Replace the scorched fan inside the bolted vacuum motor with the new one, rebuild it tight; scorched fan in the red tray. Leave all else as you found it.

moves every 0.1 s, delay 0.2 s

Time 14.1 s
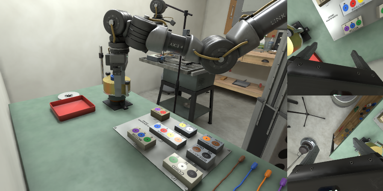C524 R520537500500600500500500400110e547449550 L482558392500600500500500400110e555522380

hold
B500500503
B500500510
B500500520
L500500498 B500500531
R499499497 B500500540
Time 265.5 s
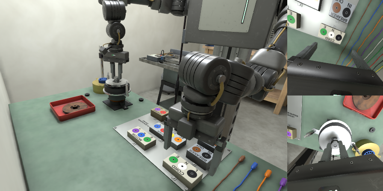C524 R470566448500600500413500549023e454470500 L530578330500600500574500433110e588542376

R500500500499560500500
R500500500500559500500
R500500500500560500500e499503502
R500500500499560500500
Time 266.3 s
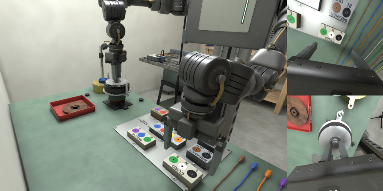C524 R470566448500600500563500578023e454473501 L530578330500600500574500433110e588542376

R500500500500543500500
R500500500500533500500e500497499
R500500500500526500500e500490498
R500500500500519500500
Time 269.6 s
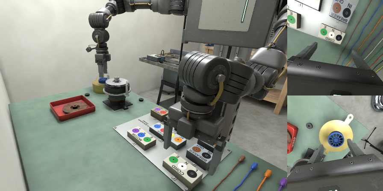C524 R444577493500600499503501600075e462477543 L529578330500600500574500433110e588541376

hold
hold
R500500500
hold
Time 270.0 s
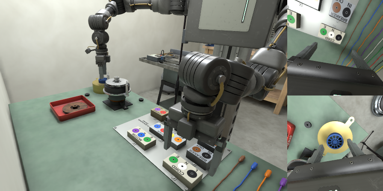C524 R443578493500600500500500600075e461478542 L530578330500600500574500433110e588541376

R500502499
R500507499
R501512500
R501515500
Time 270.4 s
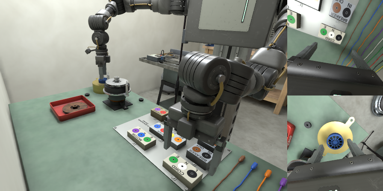C524 R443580493500600500500500600075e461478541 L530578330500600500574500433110e588541376

R500515500
R500511500
R500506500
hold
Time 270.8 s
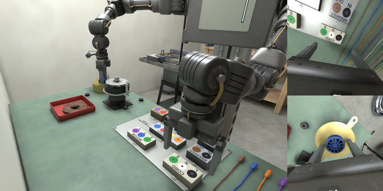C524 R443586493501600500500500600075e460480539 L529578330500600500574500433110e588541376

hold
hold
hold
R500500500500500501494
hold
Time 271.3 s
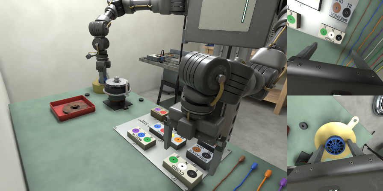C524 R443586493500600500500500600075e460480539 L530578330500600500574500433110e588541376

hold
R501499500499500500494
hold
R500500500500500500494
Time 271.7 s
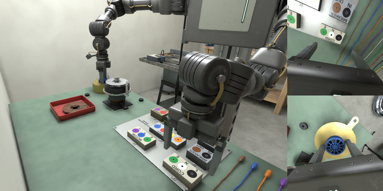C524 R444586493500600500500500600063e461480540 L530578330500600500574500433110e588541376

R500500499
R500500499500500500494
hold
R500500500500500500494
R500499500
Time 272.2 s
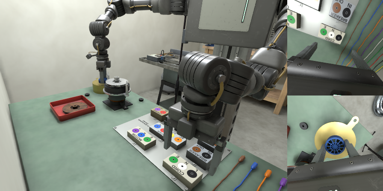C524 R444586493500600500501500600058e461480540 L530578330500600500574500433110e588541376

R500495500
R500488500
R501474499
R502459497
R504448494
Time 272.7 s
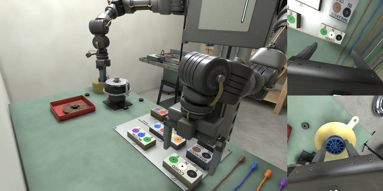C524 R443581493500600500500500600058e461479542 L529578330500600500574500433110e588541376

R506442491
R509440486
R512440480e498474489
R516446472e495464478
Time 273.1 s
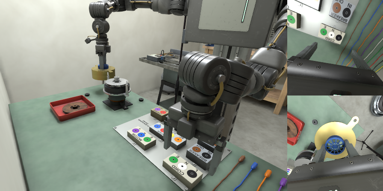C524 R446558490499600499501501600058e463473545 L529578330500600500574500433110e588541376

R520451465e495457471
R524461457e495455463
R528471452e495462456
R530485448e495471449
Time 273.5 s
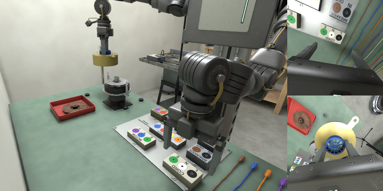C524 R454538476499600500501500600058e461456534 L529578330500600500574500433110e588541376

R531497447500500499500e495481445
R528510451e495491445
R524520458
R515528475
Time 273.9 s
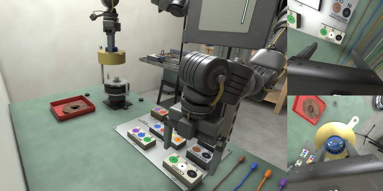C524 R466536455500600500501500600058e459448512 L529578330500600500574500433110e588542376

R507532490
R502535498
R500535500
R500529500
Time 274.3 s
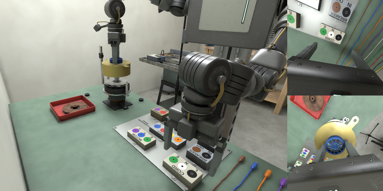C524 R470549448500600500501500600058e457454502 L530578330500600500574500433110e588541376

R501520500
R501510500
hold
hold
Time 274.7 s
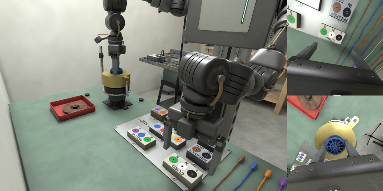C524 R470559448500600500501500600058e456461500 L529578330500600500574500433110e588541376

hold
hold
hold
R501498499
hold
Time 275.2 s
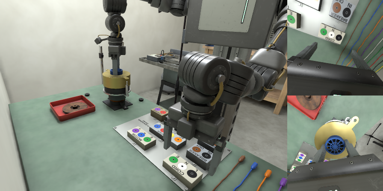C524 R470559448500600500501500600058e456461500 L529578330500600500574500433110e588541376

hold
hold
R501502500
R501506501
R501512501
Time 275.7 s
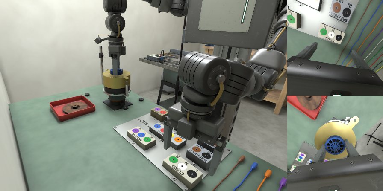C524 R470559448500600500501500600058e456461499 L529578330500600500574500433110e588541376

R500514500
R500513500
R500509500
R501504500
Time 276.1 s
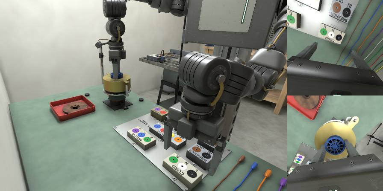C524 R470565448500600500501500600058e455465498 L529578330500600500574500433110e588541376

hold
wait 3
R500501500500500500513
hold
hold
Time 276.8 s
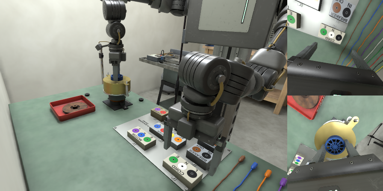C524 R470566448500600500501500600058e455466498 L530578330500600500574500433110e588541376

R500500500
R500498500
R501493500
R500488501
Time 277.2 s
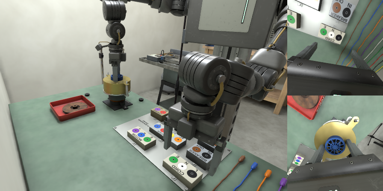C524 R470566448500600500501500600071e455466498 L529578330500600500574500433110e588541376

R494481503500499500500
R486478507500497500500
R471486514500494500500
R458498520500490500500
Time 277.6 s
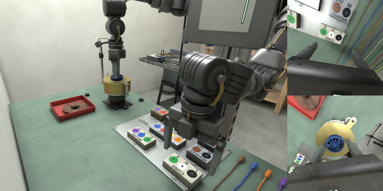C524 R469560449500600500499500600071e455462502 L530578330500600500574500433110e588541376

R451510524500485500500
R450519524500481500500
R452526522500477501500e499520513
R455531521500474501500e498526509
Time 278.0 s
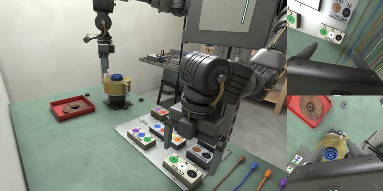C524 R451560457500600500482501598071e455465512 L530578330500600500574500433110e588541376

R460537520500475501500e498527502
R464541517500478501500e498528496
R472545514500481501500e498529491
R480545509500485501500e499529488
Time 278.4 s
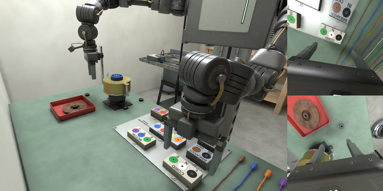C524 R432574466501600500449500586071e454475513 L530578330500600500574500433110e588542376

R490535504500490501500e500521489
R497523500500494501500
R500511499
hold
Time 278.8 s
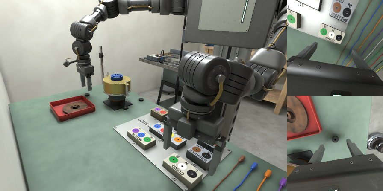C524 R425591469500600500434500575071e454485509 L529578330500600500574500433110e588541376

hold
hold
R500508500500499500494
R500515499
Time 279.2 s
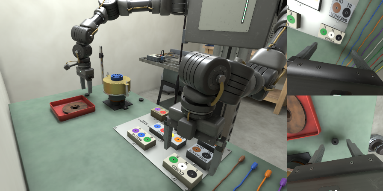C524 R425592469500600500433500574071e454485509 L530578330500600500574500433110e588541376

R501516500
R500512500500501500494
R500507500
R500502500500500500494
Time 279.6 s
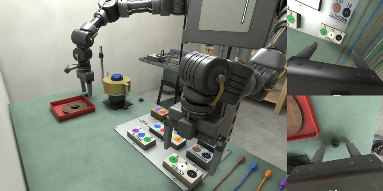C524 R425598469500600500432500573059e455489506 L529578330500600500574500433110e588541376

hold
R501499500500500500494
hold
R500500500500500500495
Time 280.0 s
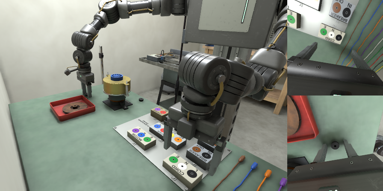C524 R425599469500600500432500574047e455489506 L530578330500600500574500433110e588541376

R500500500500500500460
R500500500500500500460
R500500500500500500472
hold
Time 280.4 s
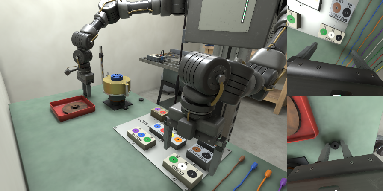C524 R425599469500600500432500574023e455489506 L530578330500600500574500433110e588541376

R501498500500499500500
R501494500500498500500
R501487500500493500500
R501477500500483500500
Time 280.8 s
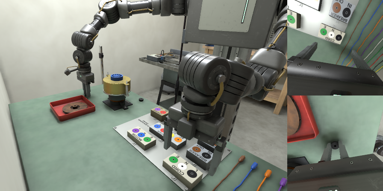C524 R425599469500600500432500573023e455489506 L529578330500600500574500433110e588541376

R504465499500470500500e499479513
R509454498500459500500e500474518
R517449497500452500500e501472521
R524449497500450500500e503473519
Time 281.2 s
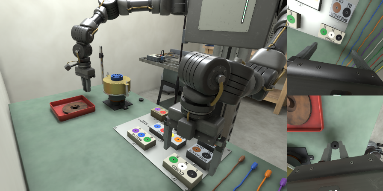C524 R426587469500600500412500548023e454480512 L529578330500600500574500433110e588542376

R531453496500449499500e503473517
R538460494501449499500 Le501501500
R543468493501450500500
R545479494501452500500e503484503
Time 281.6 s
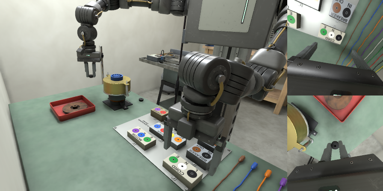C524 R437566467500600499403499476023e455469520 L529578330500600500574500433110e588541376

R540487493500458499500
R529498495501469499500
R516504498501481499500
R506504499500492499500
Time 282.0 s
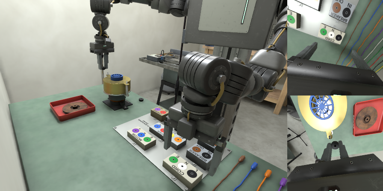C524 R454558465499600500437499422023e456465520 L530578330500600500574500433110e588542376

hold
R501500500
R501500500
hold
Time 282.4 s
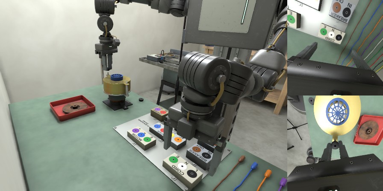C524 R456560464500600500446500416023e456465519 L529578330500600500574500433110e588542376

hold
R500503500
R500506500
R500508500
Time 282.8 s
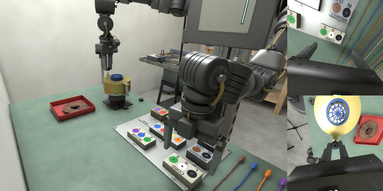C524 R457560464500600500446500416023e456465519 L530578330500600500574500433110e588542376

R500509500
R500509500
R500508500
hold
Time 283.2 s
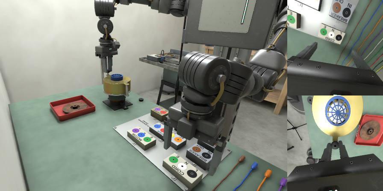C524 R457564464500600500446500416023e456467519 L530578330500600500574500433110e588542376

hold
R500501500500517500500
R500501500499536500500
R500501500499549500500
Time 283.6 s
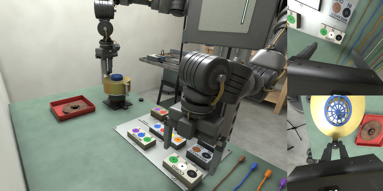C524 R457565464500600500444500417023e455468518 L530578330500600500574500433110e588542376

R500501500500554500500e500502499
R500501500500558500500
R500501500500558500500
R500501500500558500500
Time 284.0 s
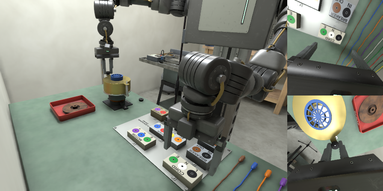C524 R456565464500600500403500474023e455469519 L530578330500600500574500433110e588542376

R500501500500558500500e500501500
R500501500500558500500
R501501500500558500500
R501501500500558500500
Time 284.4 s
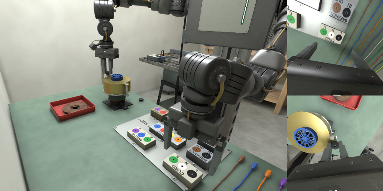C524 R456565464500600500416500555023e455470519 L530578330500600500574500433110e588542376

R501501500500558500500e500504500
R501501500500558500500
R501501500500558500500
R501501500499558500500e500501502
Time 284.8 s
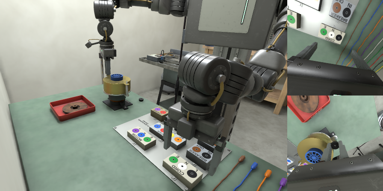C524 R456565464500600500485500599023e455472520 L529578330500600500574500433110e588542376

R501501500499559500500
R501501500500559500500
R501501500500558500500
R501501499499558500500
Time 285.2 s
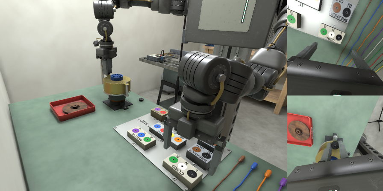C524 R456565465500600500564500577023e455473520 L530578330500600500574500433110e588541376

R501501499499558500500e501501500
R500501500500557500500
R500501500500558500500
R500501499499558500500e501501500
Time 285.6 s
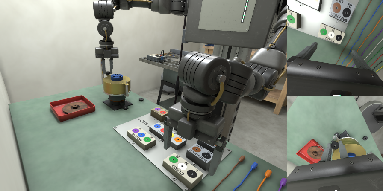C524 R456565465500600500600500503023e455474520 L530578330500600500574500433110e588542376

R500501500499557500500e501494498
R500501500500552500500
R500501500500544500500
R500501500499527500500
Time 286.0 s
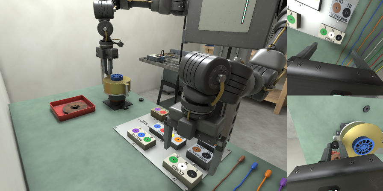C524 R457565465500600500570500429023e455473520 L530578330500600500574500433110e588542376

hold
hold
hold
R500501500500500500511
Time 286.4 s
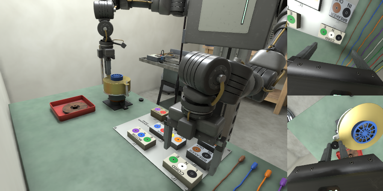C524 R457565465500600500544500410023e455474520 L530578330500600500574500433110e588542376

hold
hold
hold
R501499500500490500500
R501499500500473500500
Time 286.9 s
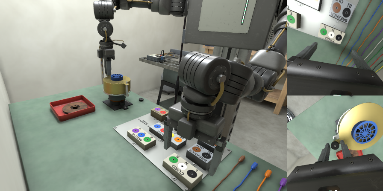C524 R456566464500600500544500410034e455474520 L529578330500600500574500433110e588542376

R500499499500457500500e499496500
R500500500500446500500
R500500500500441500500
R500501501500440500500e500495500
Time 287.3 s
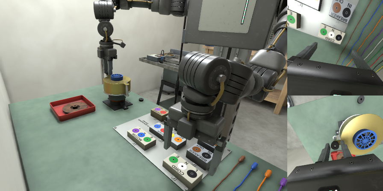C524 R456565464500600500579500439034e455473520 L529578330500600500574500433110e588541376

R500499500500440500500
R500499499500439501500
R501499500500440501500
R501500500500440500500e500495500
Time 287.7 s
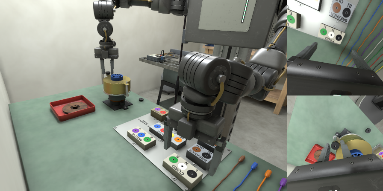C524 R456565464500600500598500521034e455472520 L530578330500600500574500433110e588541376

R500500500500440500500
R500499500500439500500
R500499500500439500500
R500500500500441500500e500495499
